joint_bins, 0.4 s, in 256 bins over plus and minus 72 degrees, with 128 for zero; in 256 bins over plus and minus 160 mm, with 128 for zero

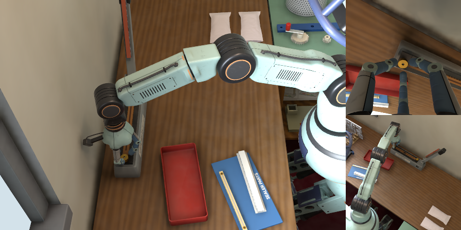R joints -18 45 50 -4 74 111, 607 198 100, 0 0 -100, -5 -100 0, 31, tips 0 -23 147, 20 11 147, -21 12 147. Torso joints 165. Base. Camera 287 1017 1317, 12 -62 -77, -99 -9 -8

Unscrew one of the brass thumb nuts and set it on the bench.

128 129 129 128 126 128 55 128 128 128 128 128 128 128 128 128 128 128 128 128
